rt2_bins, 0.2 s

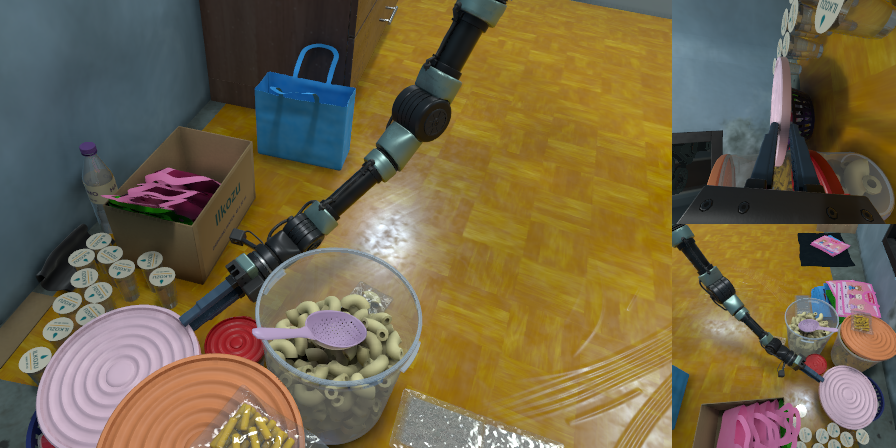R 648 145 115, 92 26 -30, -29 -8 -95, 16. Camera 656 654 800, -33 -65 -69, -91 40 7

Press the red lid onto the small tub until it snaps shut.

0 120 126 129 128 128 128 210
